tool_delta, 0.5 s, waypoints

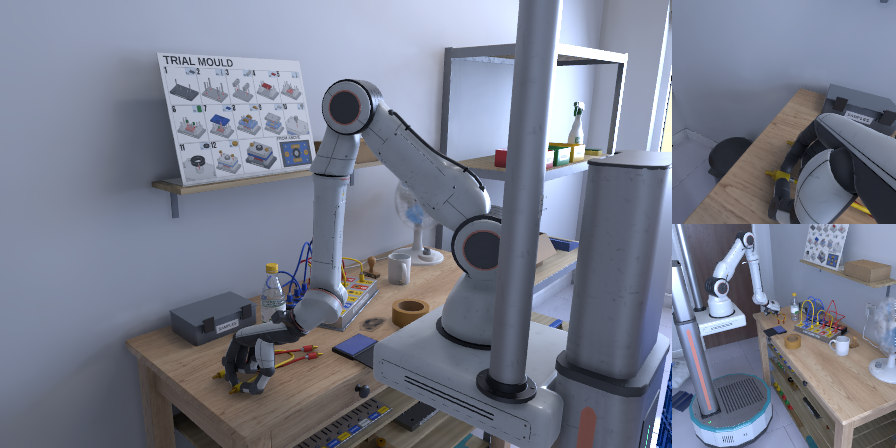R -221 643 991, -31 90 -31, -77 -5 64, 0, tips 25 49 154, 26 79 156, 9 62 94, -14 58 83, -30 58 75. Base. Camera 641, 0 25 97, 100 0 0

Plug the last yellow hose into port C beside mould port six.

R503500495t501510496i502490495m500502495r499503496l500501498 B500500500
